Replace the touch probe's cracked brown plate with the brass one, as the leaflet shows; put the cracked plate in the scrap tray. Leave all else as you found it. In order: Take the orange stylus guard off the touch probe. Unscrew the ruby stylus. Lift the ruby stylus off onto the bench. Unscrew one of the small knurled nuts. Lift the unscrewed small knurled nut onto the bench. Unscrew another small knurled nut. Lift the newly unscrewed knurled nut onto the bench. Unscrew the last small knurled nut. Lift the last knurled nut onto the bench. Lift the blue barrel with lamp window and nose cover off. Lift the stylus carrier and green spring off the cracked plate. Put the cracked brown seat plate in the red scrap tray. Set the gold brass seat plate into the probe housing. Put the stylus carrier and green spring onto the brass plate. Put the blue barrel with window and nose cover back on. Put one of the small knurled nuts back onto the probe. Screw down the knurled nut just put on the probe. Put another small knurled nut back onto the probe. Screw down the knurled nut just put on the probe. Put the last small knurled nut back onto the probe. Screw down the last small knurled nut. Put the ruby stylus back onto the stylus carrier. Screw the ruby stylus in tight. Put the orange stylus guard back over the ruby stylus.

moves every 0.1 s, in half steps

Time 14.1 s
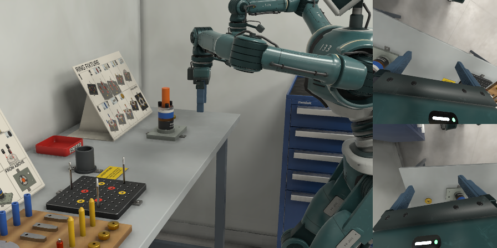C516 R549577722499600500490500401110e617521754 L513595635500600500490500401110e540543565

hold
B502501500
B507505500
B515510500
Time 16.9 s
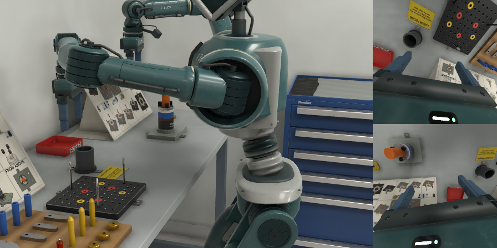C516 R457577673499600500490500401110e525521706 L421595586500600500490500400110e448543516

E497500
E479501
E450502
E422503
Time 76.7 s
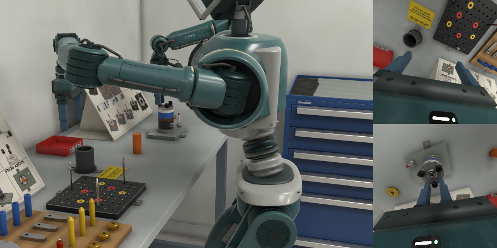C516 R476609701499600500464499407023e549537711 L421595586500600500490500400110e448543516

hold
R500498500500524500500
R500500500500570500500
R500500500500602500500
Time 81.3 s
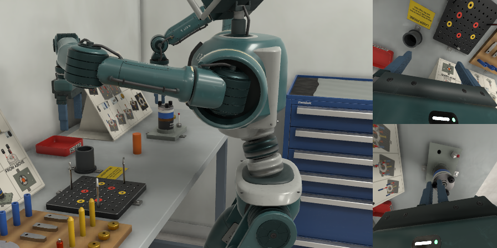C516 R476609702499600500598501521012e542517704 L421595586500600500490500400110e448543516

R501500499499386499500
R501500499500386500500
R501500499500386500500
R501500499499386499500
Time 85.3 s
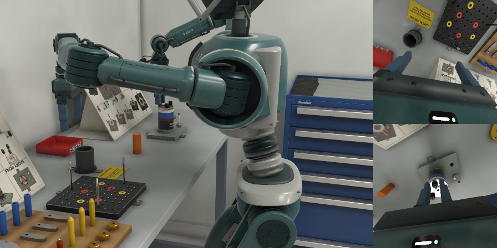C516 R477609701499600500552500585022e546524707 L421595586500600500490500400110e448543516

R500500500500612500500
R500498500500612500500
R500500500500614500500
R500500500500614500500
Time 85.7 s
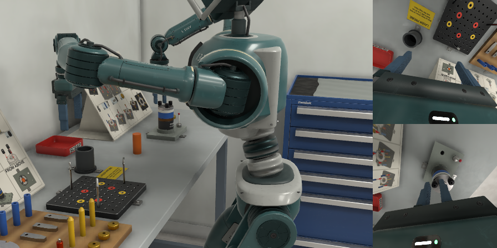C516 R477608701500600500598500519022e543519704 L421595586500600500490500400110e448543516

R500500500500612500500
R501500501500612500500
R500500500500612500500e475460472
R501500499500612500500
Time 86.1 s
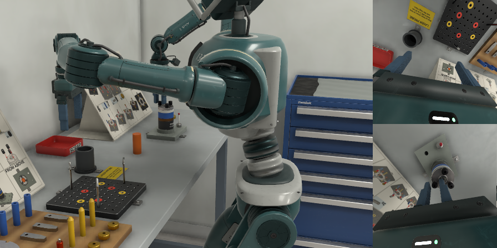C516 R477609701499600500580500440022e538511700 L421595586500600500490500400110e448543516

R501500499500588500500
R500500500500544500500
R500500500500512500500
hold
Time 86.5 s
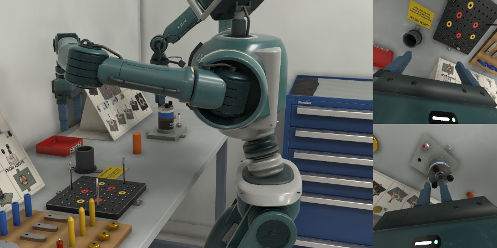C516 R477609701499600500550500414022e535507696 L421595586500600500490500400110e448543516

hold
R500500500500498500478
hold
hold
hold
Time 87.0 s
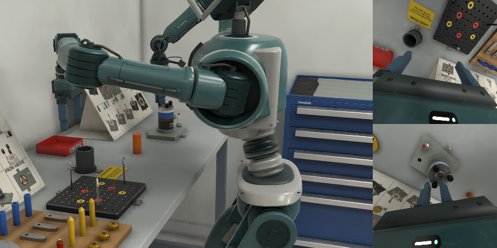C516 R477609701499600500551500414022e535507696 L421595586500600500490500400110e448543516

hold
hold
hold
hold
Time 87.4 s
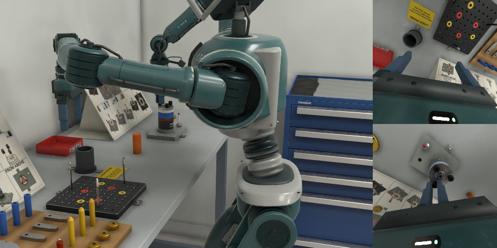C516 R477609702499600500551500414013e535507696 L421595586500600500490500400110e448543516

R501500499500476500500
R501500499500432500500
R501500499499400499500
R501498499499388499500
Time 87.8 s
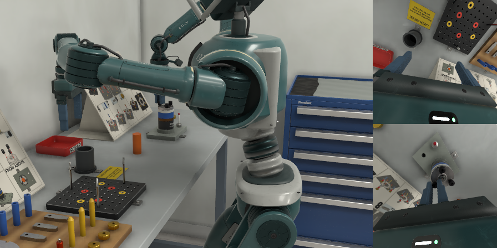C516 R476608702499600500581501442012e538511699 L421595586500600500490500400110e448543516

R501498499500384500500
R501498499500386500500
R501498499500386500500
R501498499499386499500
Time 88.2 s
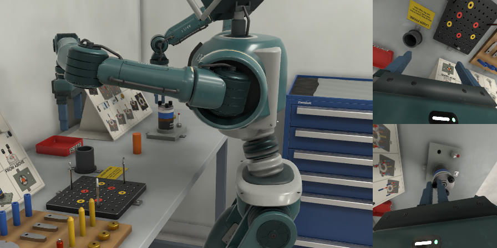C516 R476608702499600500598501521012e543518704 L421595586500600500490500400110e448543516

R501498499499386499500
R501498499500386500500
R501498499500386500500
R503498500500386500500
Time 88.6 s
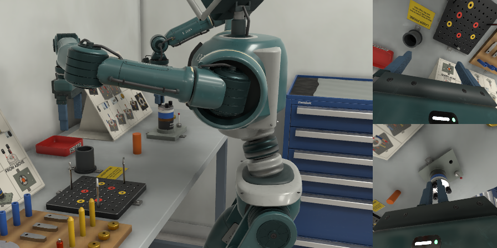C516 R476608701499600500551500586012e546525707 L421595586500600500490500400110e448543516

R503498500500386500500
R503498500501386499500
R503498500501386499500
R503498500501386499500
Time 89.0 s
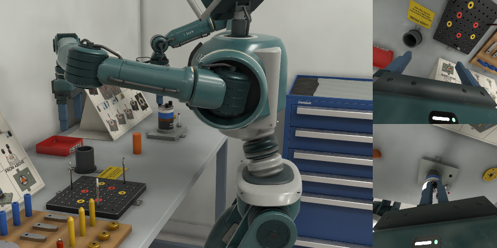C516 R476608701499600500470500596012e547529709 L421595586500600500490500400110e448543516

R503498500501388499500
R501498501501388499500
R501498501500386500500
R501498501500386500500
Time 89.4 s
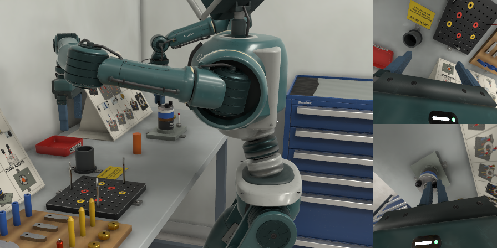C516 R476608701498600500410499543012e549533710 L421595586500600500490500400110e448543516

R501498501501386499500
R501498501501388499500
R501498501500388500500
R500498503500386500500
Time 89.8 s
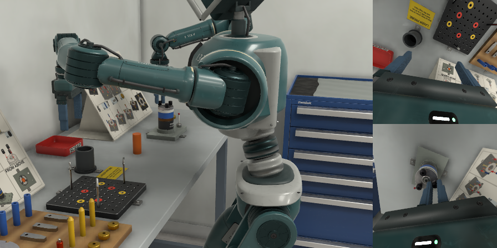C516 R477608701499600499407498462012e549535711 L421595586500600500490500400110e448543516

R499498501501386499500
R499498501501386499500
R499498501500412500510
R499498501500456500500
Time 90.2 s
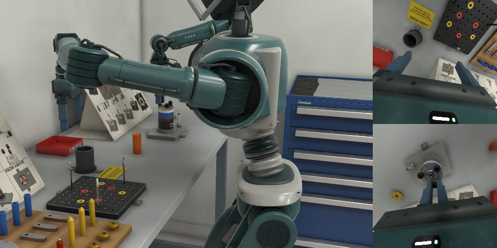C516 R477608701499600500459499409016e550537711 L421595586500600500490500400110e448543516

R500500500
hold
R501502499500526500500
R501500499500568500500
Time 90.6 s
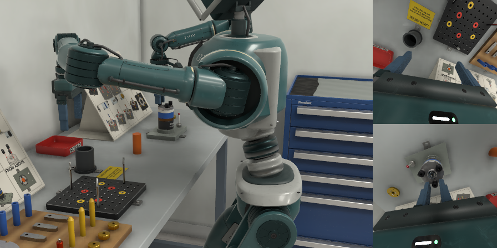C516 R477608701499600500458499409022e549537711 L421595586500600500490500400110e448543516

R500500500500600500500
R499500501500612500500
R500500500501614501500
R500500500501614501500
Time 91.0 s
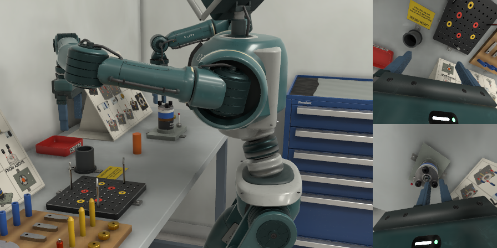C516 R477608701499600500407499464022e549535711 L421595586500600500490500400110e448543516

R500500500500614500500
R500500500499614501500
R500500500500614500500
R500500500500612500500
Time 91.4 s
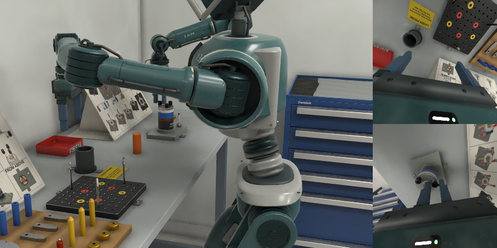C516 R477608701499600500411499545022e548533710 L421595586500600500490500400110e448543516

R500500500500614500500
R500498500501614501500
R500500500500614500500
R500500500500612500500
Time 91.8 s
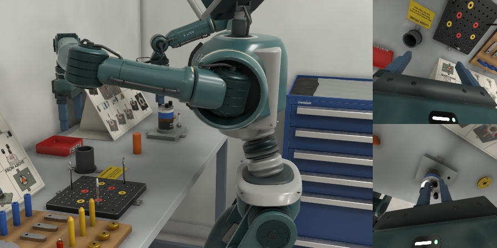C516 R477608701499600500473500596022e547530709 L421595586500600500490500400110e448543516

R500500500500612500500
R500500500501614501500
R500500500501614501500e492470489
R501500499500614500500
